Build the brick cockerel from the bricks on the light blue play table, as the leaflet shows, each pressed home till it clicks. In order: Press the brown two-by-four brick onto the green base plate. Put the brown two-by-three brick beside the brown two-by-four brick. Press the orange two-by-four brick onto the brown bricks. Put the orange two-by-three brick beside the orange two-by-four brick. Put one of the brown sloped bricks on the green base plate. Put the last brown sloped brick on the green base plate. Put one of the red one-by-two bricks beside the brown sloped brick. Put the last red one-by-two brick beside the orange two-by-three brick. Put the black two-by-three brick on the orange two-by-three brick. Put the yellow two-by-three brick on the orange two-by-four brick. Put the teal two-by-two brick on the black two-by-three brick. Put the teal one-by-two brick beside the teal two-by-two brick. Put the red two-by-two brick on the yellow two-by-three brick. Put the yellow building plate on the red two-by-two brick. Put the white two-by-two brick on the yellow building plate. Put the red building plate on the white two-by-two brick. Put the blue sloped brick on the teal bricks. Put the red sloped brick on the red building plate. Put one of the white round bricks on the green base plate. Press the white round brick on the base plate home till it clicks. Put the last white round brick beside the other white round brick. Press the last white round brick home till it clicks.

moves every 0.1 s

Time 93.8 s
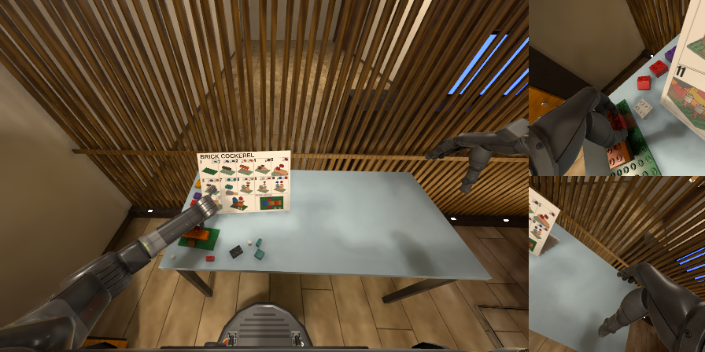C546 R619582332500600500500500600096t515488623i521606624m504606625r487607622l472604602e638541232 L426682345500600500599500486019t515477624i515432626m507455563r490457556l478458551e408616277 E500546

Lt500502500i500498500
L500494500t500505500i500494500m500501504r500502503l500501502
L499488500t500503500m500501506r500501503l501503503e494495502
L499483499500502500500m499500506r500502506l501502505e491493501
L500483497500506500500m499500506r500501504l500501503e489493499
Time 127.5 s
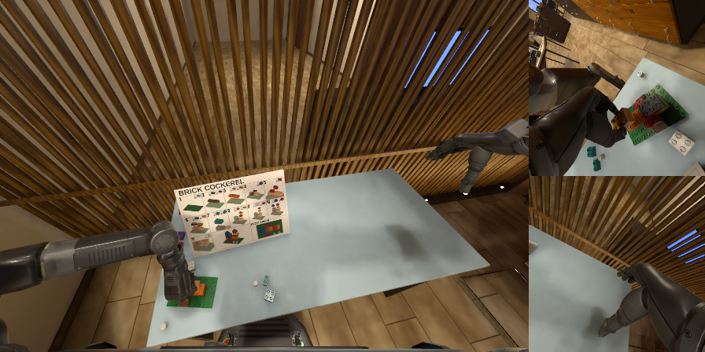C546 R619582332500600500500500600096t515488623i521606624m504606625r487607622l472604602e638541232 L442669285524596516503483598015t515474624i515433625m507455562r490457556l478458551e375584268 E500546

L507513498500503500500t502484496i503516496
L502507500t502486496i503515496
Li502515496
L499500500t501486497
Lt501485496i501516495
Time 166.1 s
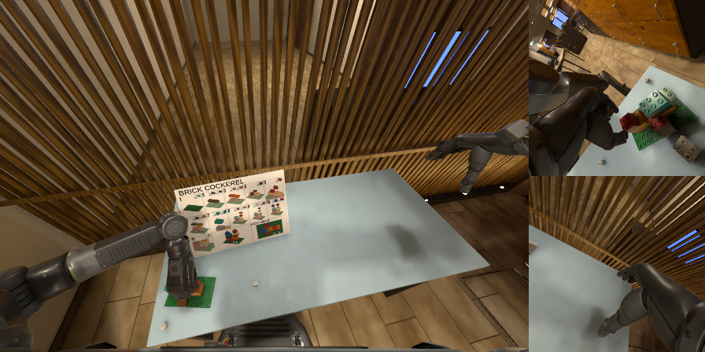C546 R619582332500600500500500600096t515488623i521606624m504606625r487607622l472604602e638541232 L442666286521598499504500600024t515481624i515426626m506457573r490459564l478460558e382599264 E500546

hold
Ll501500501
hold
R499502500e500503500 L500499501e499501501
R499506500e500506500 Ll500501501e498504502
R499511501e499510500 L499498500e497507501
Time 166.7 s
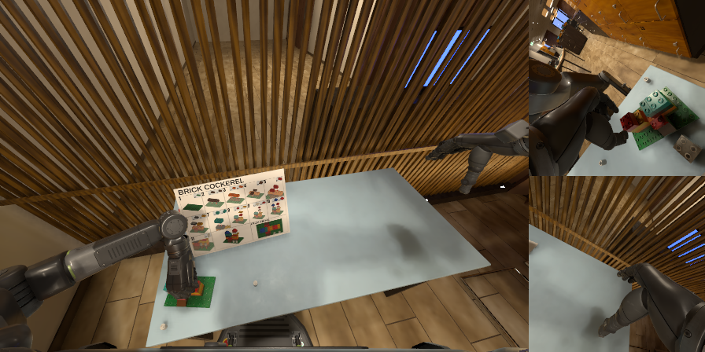C546 R619582331500600500500500600096t515488623i521606624m504606625r487607622l472604602e638541232 L443664286521598499504500600025t515481624i515425626m506457574r490459566l479461560e381598264 E500546

R499515501e499513500 Le496510501
R499517500e499516500 Le496512501
R499518500e499516500 Le496513502
R499516500e499514500 L499500501e497511502
R499514500e499512500 Le497510502
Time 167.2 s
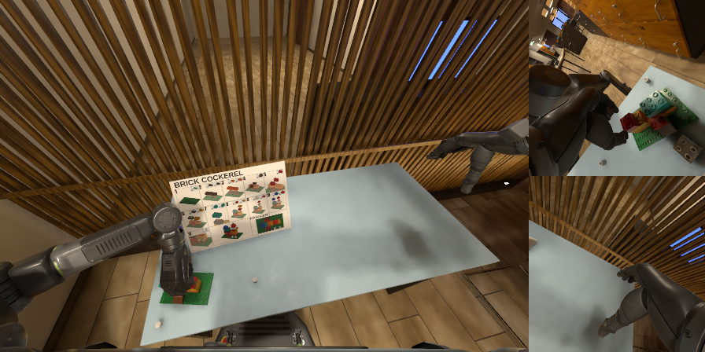C546 R619582330500600500500500600096t515488623i521606624m504606625r487607622l472604602e637539231 L442654285521598499504500600025t515481624i515425626m506457574r490459566l478461560e379594264 E500546

R499509501e499507500
Re500505499 L500501500
R500500500 L500500500
hold
hold
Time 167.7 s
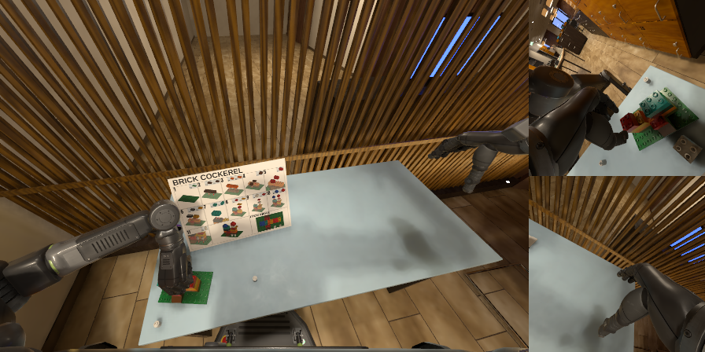C547 R619581330500600500500500600096t515488623i521606624m504606625r487607622l472604602e637538230 L442652285521598499504500600025t515481624i515425626m506457574r490459566l478461560e379594264 E500546

hold
Li500499500
Lt500505501i500494501
Lt500515502i500483501
Lt500525500i500478500
Lt500525498i500477497
hold
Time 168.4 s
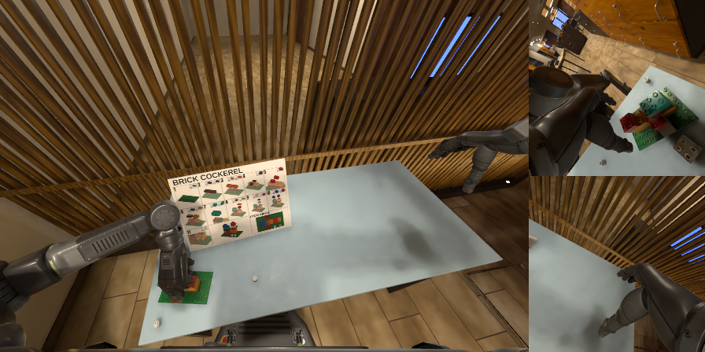C547 R619582330500600500500500600096t515488623i521606624m504606625r487607622l472604602e637538230 L442652285521598499504500600061t515505625i515401626m506457574r490459566l478461560e379594263 E500546

hold
hold
hold
L497491503500498500500t500492501i500504501
L494482506500495500500t500486502i500509502
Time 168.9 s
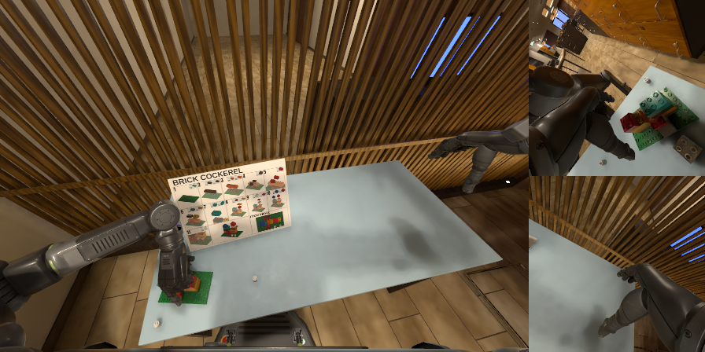C547 R619582330500600500500500600096t515488623i521606624m504606625r487607622l472604602e637538230 L442652285521598499503500600071t515511623i515395624m506457574r490459566l478461560e378593263 E500546

L487477513500487501500t500486499i500512501
L480478521500479502500t500488494i500513496
L472483530500470502500t500489487i500511492
L466489536499464503500t501490485i501511485
L462495541499459503500t501493489i501511486
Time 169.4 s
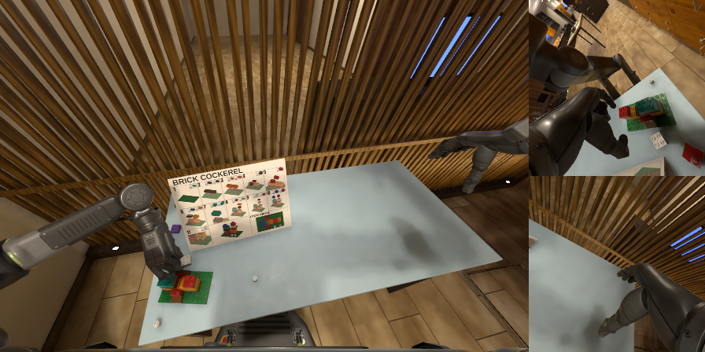C547 R619582330500600500500500600096t515488623i521606624m504606625r487607622l472604602e637538230 L431642297516598507463500593035t515487613i515418616m506457574r490459566l478461560e372584259 E500546

R499499501 L462499543499458503500t501494494i501503493
L463503545499457503500i500503497
L463505545498457503500t500495499i501505498m500500499l500499499
L464508545498457502500t500499500i500501499m500499500l501500500
L464509546498457502500i500499500
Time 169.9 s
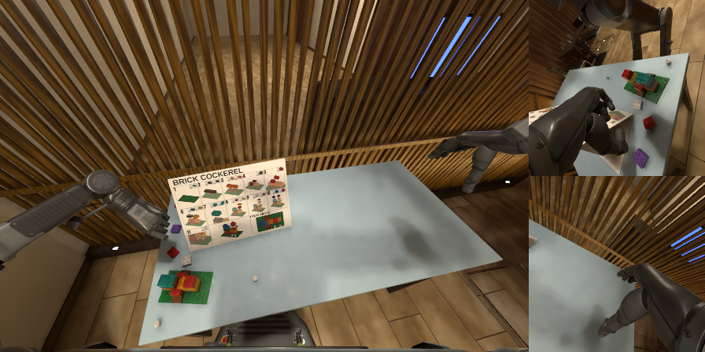C547 R619581330500600500500500600096t515488623i521606624m504606625r487607622l472604602e637539230 L412643319504599511410499543024t516480607i516426607m506457574r490459566l479461559e371581256 E500546

L465511546498457502500i500499501m500500501e503503507
L467512546498458502500e504503510
L468514547497457501500e507508513
L469515548497457501500
L471516548497457500500
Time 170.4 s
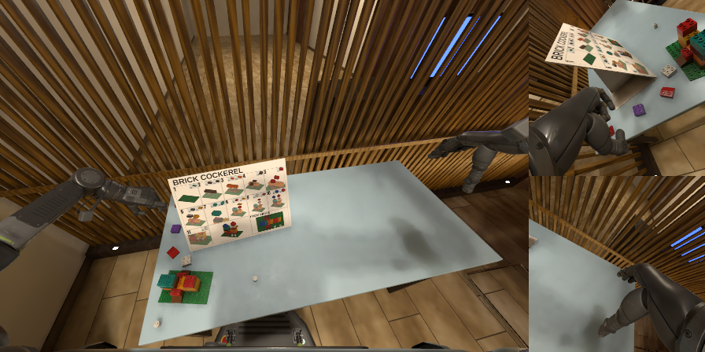C547 R619581330500600500500500600096t515488623i521606624m504606625r487607622l472604602e638539230 L396649340497600505403498477026t516481607i516425608m506456575r490459566l479461560e374584262 E500546

L473517549498458500500
L477518548498459500500
L482519547498460500500
L491518541499466500500
L501516535499474500500
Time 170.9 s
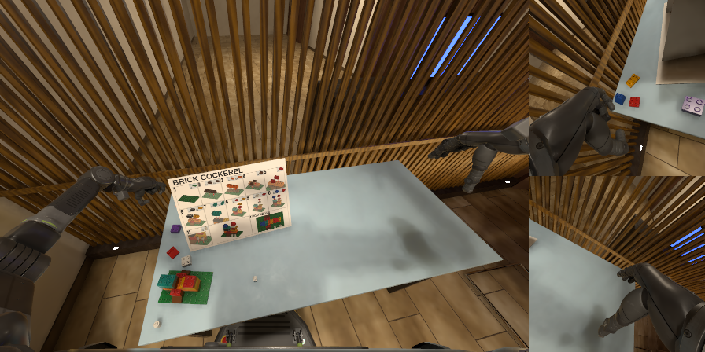C547 R619581330500600500500500600096t515488623i521606624m504606625r487607622l472604602e638539230 L384659364498600496446496416026t516481607i516425608m506456575r490459566l479461560e383590274 E500546

L512514527500483500500
L524512520500490500500
L537512516e512505511
L546513515501499501500e513505512
L551514514
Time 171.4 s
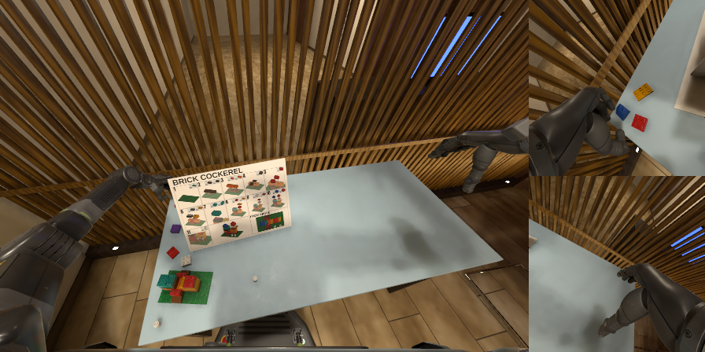C547 R619581330500600500500500600096t515488623i521606624m504606625r487607622l472604602e637539230 L397666375499600496462495407026t516481607i516425608m506456575r490459566l479461560e391593282 E500546

L552513514
L543511511500500500500
L531508508
L516504504
hold
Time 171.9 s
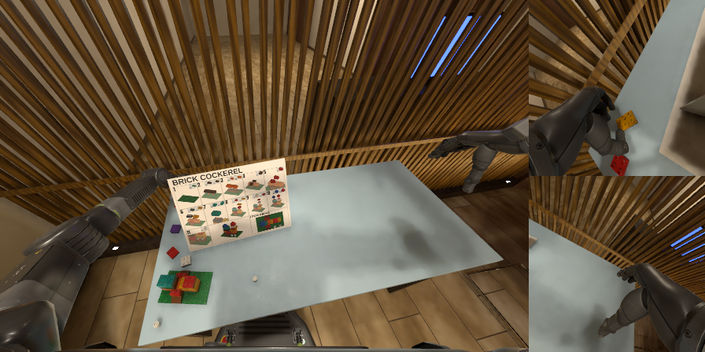C547 R619582330500600500500500600096t515488623i521606624m504606625r487607622l472604602e637539229 L415671380498600496462495407026t516481607i516425608m506456575r490459566l479461560e399597288 E500546

hold
hold
hold
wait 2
L503509499500499500500
L506518498
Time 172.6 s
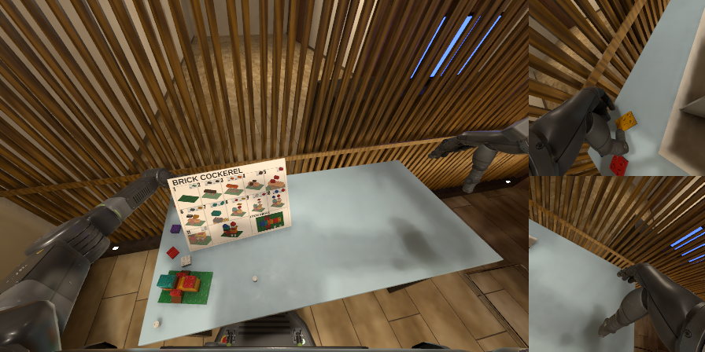C547 R619581330500600500500500600096t515488623i521606624m504606625r487607622l472604602e637539230 L416671380498600496462496407026t516481607i516425608m506456575r490459566l479461560e399598288 E500546

L507524498
L502521499t500497500i500503500
L500514500t501495500i501505500
L499506500i501505500
Li500505500
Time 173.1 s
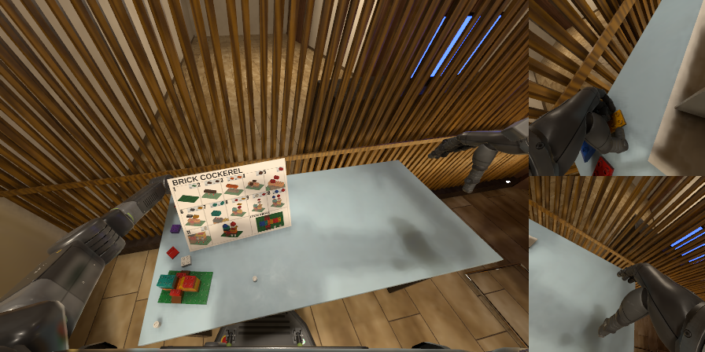C547 R619581330500600500500500600096t515488623i521606624m504606625r487607622l472604602e637539229 L418681380499600496463496407019t517477607i517429608m506456575r490459566l479461560e405601289 E500546

Li500505500
Lt500498500
Lt499501500i500501500
Lt500493497i501507497m500500498r500500499l500499499
Lt501485494i503514493m500500497r500500497l500500497
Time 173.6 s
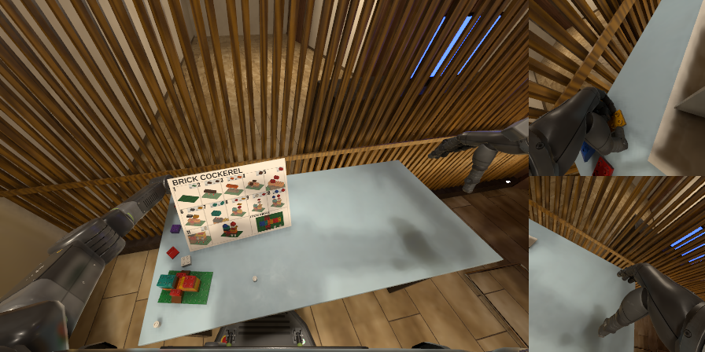C547 R619581330500600500500500600096t515488623i521606624m504606625r487607622l472604602e637539230 L418681380498600496463496407016t517476606i517433608m506457574r490459565l479461560e405601289 E500546

Lt502481492i504518490m500500497
L499496499t502483493i503517491m500500497r500500497l501500497
L499490499t502483493m500500497r500500497
L493485498t502484493i501516492m500500497l501499498
L483482496t501485494i503515494m500500497r500500497l500500498
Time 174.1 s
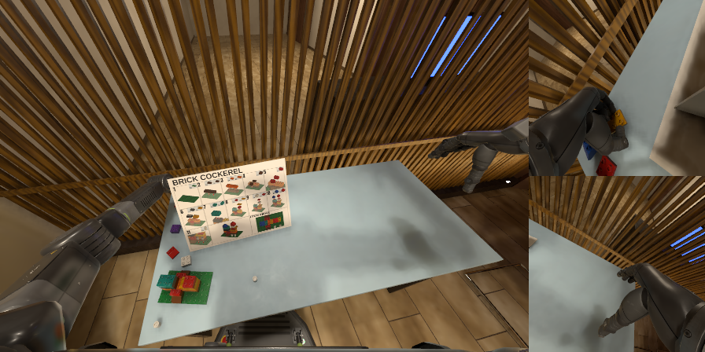C547 R619581330500600500500500600096t515488623i521606624m504606625r487607622l472604602e637539229 L417678379498600496463495407015t518475607i517433607m506456569r490460561l479461555e402600288 E500546

L471479492t500486494i503514494m500500497l500500498
L460475489t499487494i501513494m500500497r500499497l500500498
L453472487t500489495i501511495m500500497l500499498
L450470486t500490496i501510496e473482484
L456471484500502499500t500491496m500499498r499499498l500499499e475482484
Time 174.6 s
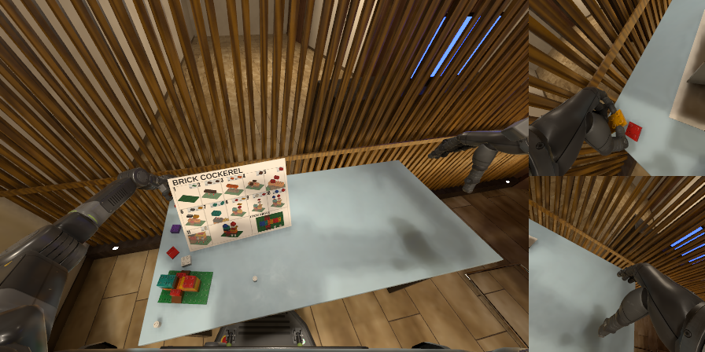C547 R619581330500600500500500600096t515488623i521606624m504606625r487607622l472604602e637539230 L398665374498600496463496407015t518475607i518434608m506456564r490459557l479460552e390594281 E500546

L465471482500506500500i501509496l500499499
L479471477499513501500t499492496m500499499r500499499
L490469469499522502500i501508496r500499499l500499499
L501467462499530502500t499493497i501508497
L510467456499537502500
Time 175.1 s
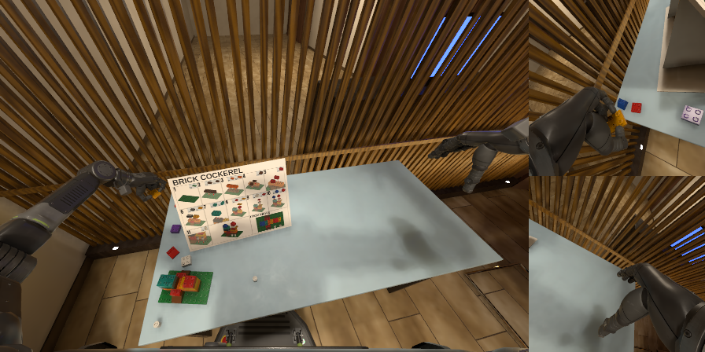C547 R619581330500600500500500600096t515488623i521606624m504606625r487607622l472604602e638539230 L388650361495600496439494421016t517475607i517433608m506455563r490457556l478458551e378586270 E500546

L518468453499541503500
L524471452499542503500
L527474452499542503500
L529477453500542503500
L530479454501542502500e492486488
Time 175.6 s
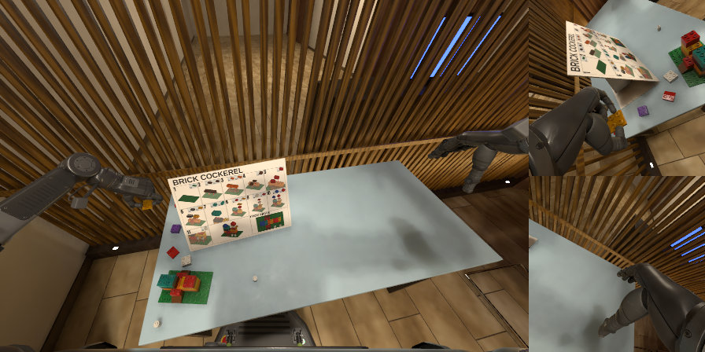C547 R619581330500600500500500600096t515488623i521606624m504606625r487607622l472604602e638539230 L398637340488599502404489474016t517475607i517433608m506455563r490457555l478458551e371578260 E500546

L532481454501543502500e493486490
L533484455501542502500
L534487454502542502500
L535491454502543501500
L535494455502543501500
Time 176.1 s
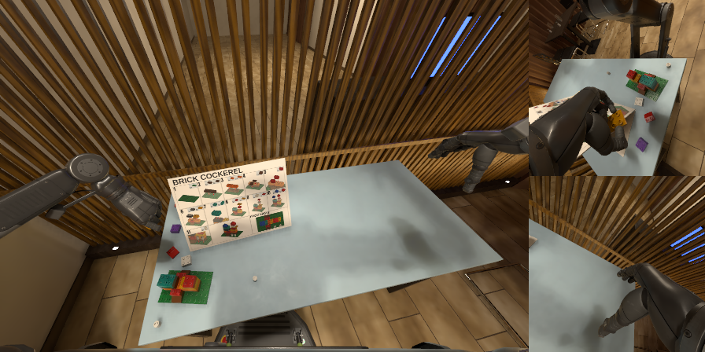C547 R619581330500600500500500600096t515488623i521606624m504606625r487607622l472604602e637539230 L414628317490598514412484544016t517475607i517433608m506455563r490457555l478458551e368572255 E500546

L535498456502542501500
L535503456503542500500
L534509459503540499500
L532515462502537499500
L528523467502532499500
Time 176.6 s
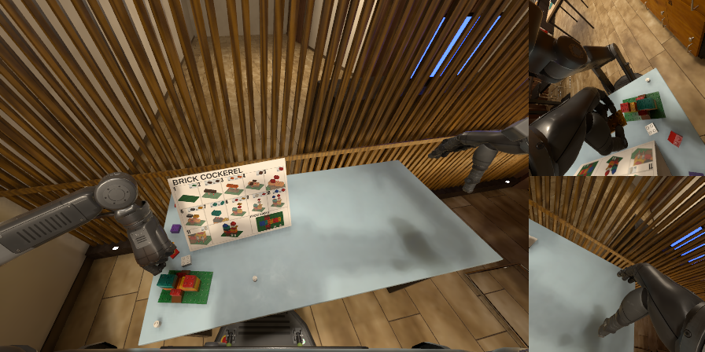C547 R619581330500600500500500600096t515488623i521606624m504606625r487607622l472604602e637539230 L431630296503597523463480591016t517475607i517433608m506455563r490457555l478458551e370577258 E500546

L523530473502526499500
L518537479501520499500
L512540486500514499500
L507539492500508499500
L504533497500504499500
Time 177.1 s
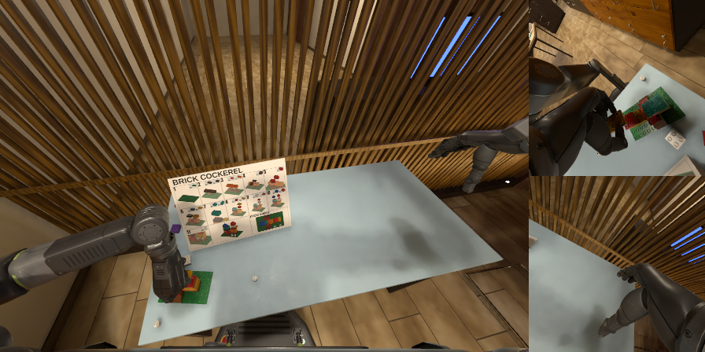C547 R619581330500600500500500600096t515488623i521606624m504606625r487607622l472604602e637539230 L442649284513597522500478598016t517475607i517433608m506455563r490457555l478458551e374588260 E500546

L501521499
L500509500
hold
L499500501
hold
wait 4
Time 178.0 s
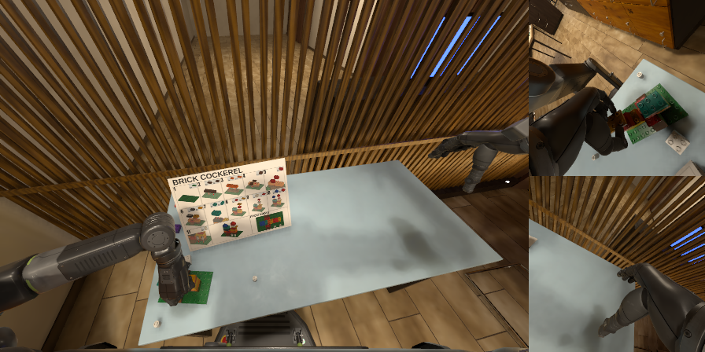C547 R619581330500600500500500600096t515488623i521606624m504606625r487607622l472604602e637539230 L442655284514597522501478598016t517475607i517433608m506455563r490457555l478458551e375590259 E500546

L500504501500501503500
L500508502501502505500
L500508502
L499506502500500502500
L500503501
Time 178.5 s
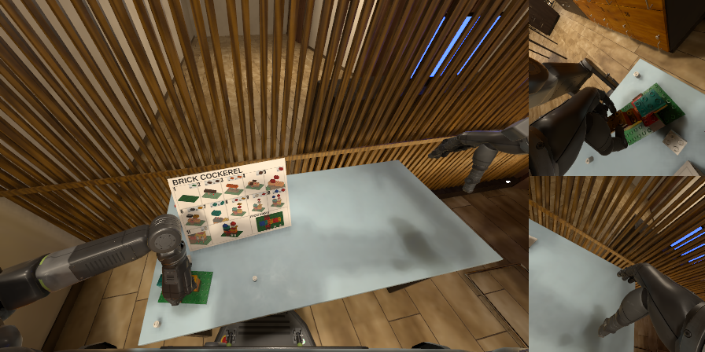C547 R619581330500600500500500600096t515488623i521606624m504606625r487607622l472604602e637539230 L442658284509597522503477597016t517475607i517433608m506455563r490457555l478458551e377593261 E500546

L501501500e501498503
L502500501
L503500502
L503500504499498500500
L501500505497497501500
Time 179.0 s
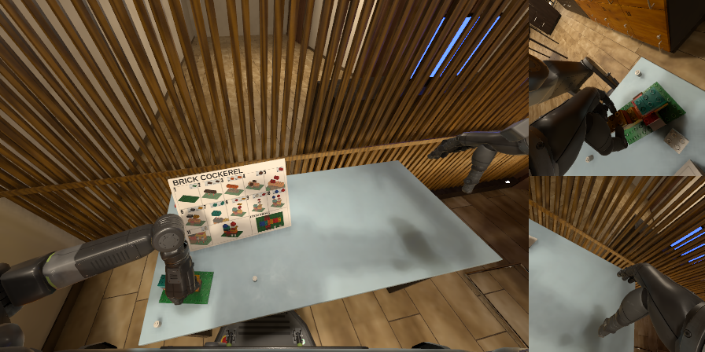C547 R619582330500600500500500600096t515488623i521606624m504606625r487607622l472604602e637539230 L443658285509597521502478598016t517475607i517433608m506455563r490457555l478458551e378594263 E500546

L500500505494494504500
L500500503492494507500
L501500502493501508500
L501501501494509508500
L501501500495513507500
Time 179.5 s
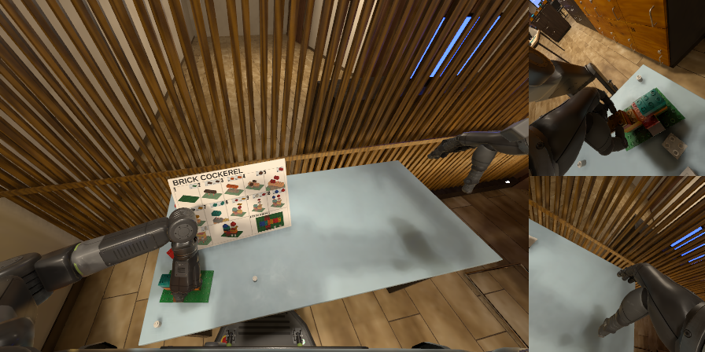C547 R619582330500600500500500600096t515488623i521606624m504606625r487607622l472604602e637539230 L443659286497599510506490599016t517475607i517433608m506455563r490457555l478458551e384598269 E500546

L501500500496511505500t501491496i502509496r500500501l500500501e512503517
L500501500497504504500t501485493i503515493m500500501e506496515
L499501501497496503500t501481491i504519490e502493511
L499502501498493502500l501500500
L499503501499495500500t501480490i502520489m500500499
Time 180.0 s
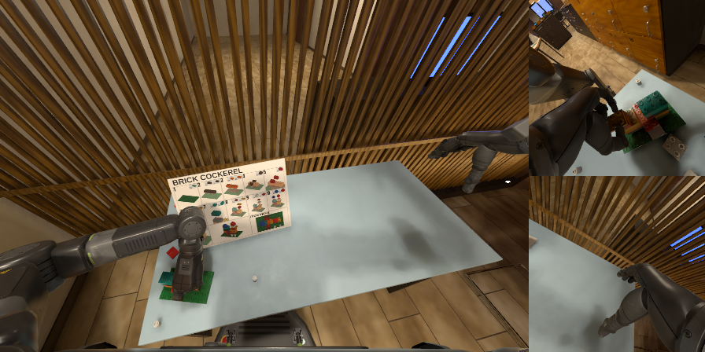C547 R619582330500600500500500600096t515488623i521606624m504606625r487607622l472604602e637539230 L444659285492599506507495600016t518475607i522434609m506455564r490457556l478458551e387597275 E500546

L499505500500497500500t501480491r500499499
L499507500
L499509500
L499510500
hold
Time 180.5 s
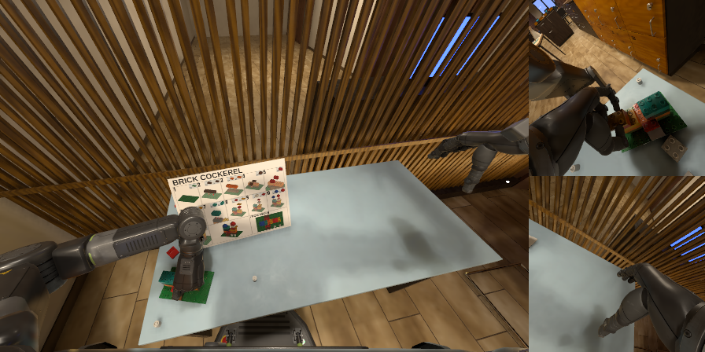C547 R619582330500600500500500600096t515488623i521606624m504606625r487607622l472604602e637539230 L443660286491599506505494600016t518475606i526433608m506455563r490457556l478458551e386597275 E500546

hold
L499506500t501482493i495519491
L498504500
L499504500t501483493i495518491
Lt502484494
L501503499t502485495i500518492
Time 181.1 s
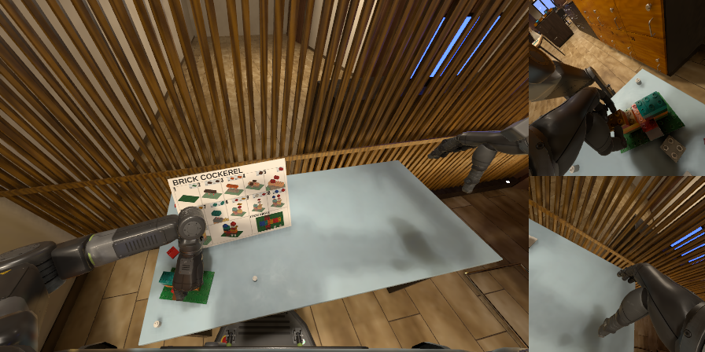C547 R619581330500600500500500600096t515488623i521606624m504606625r487607622l472604602e637539230 L443660286491599506506495600016t516474606i518432609m506455563r490457556l478458551e387597274 E500546

Lt503486495i504518491
Lt502486495
Lt501490497i502513495
L498502500t499497499i499504499
L498501501t499501500i499499500
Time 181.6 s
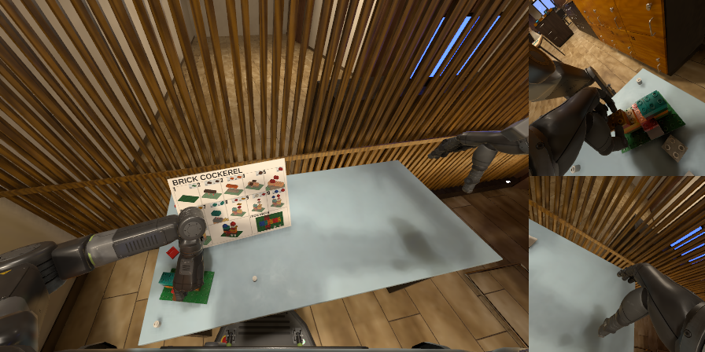C547 R619581330500600500500500600096t515488623i521606624m504606625r487607622l472604602e637539230 L444660286491599506506495600016t517474606i518432609m506455563r490457556l478458551e386597274 E500546

L498500501t499502500i499498500
L499499501t499503500i499498500
Lt499503500i499497500
L499498500t499505500i499494499m500501502r500501502l500501501
L499494500t500504500m500501506r500503503l500502503
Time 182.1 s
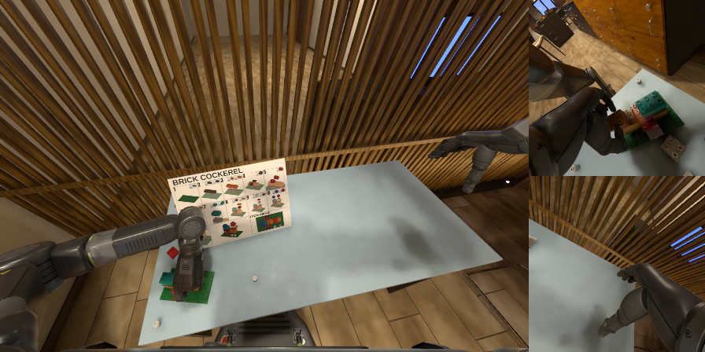C547 R619582330500600500500500600096t515488623i521606624m504606625r487607622l472604602e637539230 L444660286491599506506495600021t516478606i517429609m506455563r490457556l478458551e387597274 E500546

L499490500r500502507l501502506
L499486500m500500506
L499484500i500501500m500500506r500500503l500500503
L499488500i500501500r500500502l500500502
Lm500500503r500500502
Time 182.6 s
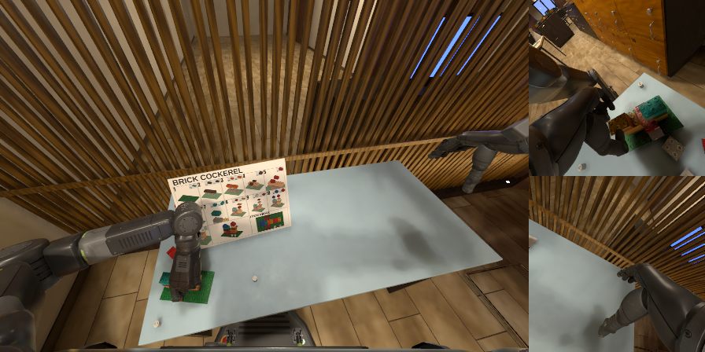C547 R619581330500600500500500600096t515488623i521606624m504606625r487607622l472604602e637539230 L443653286491599506506495600025t516481606i516425608m506456573r490459563l478460558e385595275 E500546

Lr500500502
Lr500500502l500500501
hold
Lt501500502i500499503
Lt502505509i498492511
Lt502514516i498480516
Lt498525514i499474511
